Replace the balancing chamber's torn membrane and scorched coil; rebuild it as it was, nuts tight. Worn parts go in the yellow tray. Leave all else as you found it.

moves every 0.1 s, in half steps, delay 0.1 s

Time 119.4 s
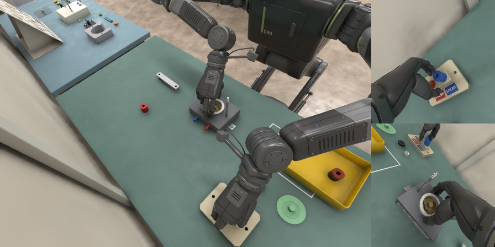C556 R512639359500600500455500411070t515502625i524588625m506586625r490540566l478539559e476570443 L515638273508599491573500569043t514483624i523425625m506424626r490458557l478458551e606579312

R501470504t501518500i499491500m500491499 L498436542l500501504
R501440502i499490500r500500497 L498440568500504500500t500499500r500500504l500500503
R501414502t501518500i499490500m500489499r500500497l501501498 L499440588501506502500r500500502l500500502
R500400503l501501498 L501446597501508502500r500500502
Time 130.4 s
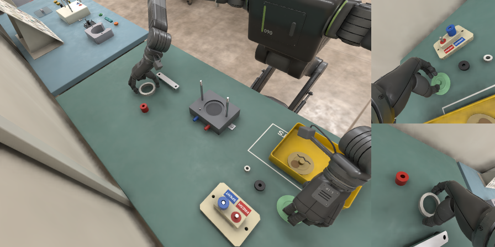C556 R442649400500600500401500484081t515499624i524594625m507595625r490540566l479539560e468583482 L557642274500600500573501569024t515473624i524434625m506434625r490460566l478461559e651585313

hold
L500498503
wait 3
L503510500
L504522499502500499500
L504526499
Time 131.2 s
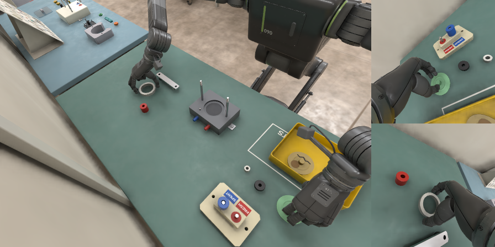C556 R442649400500600500401500484081t515499624i524594625m507595625r490540566l479539560e468583482 L557644274500600500573501569024t515473624i524434625m506434625r490460566l478461559e650585313

L503522500
L501512502
hold
hold
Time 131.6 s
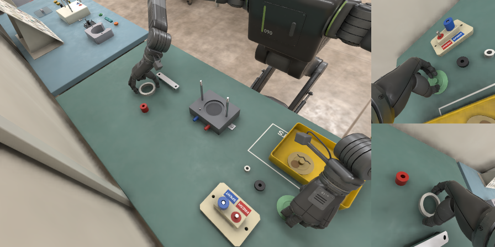C556 R442649400500600500401500484081t515499624i524594625m507595625r490540566l479539560e468583482 L557648274500600500573500569024t515473624i524434625m506434625r490460566l478461559e650586312

Lt500497500i500503500m500502500
Lt500494500i500505500m500505500
Li500505500
Lt500495500i500505500m500505500
Lt500495500i500505500m500505500
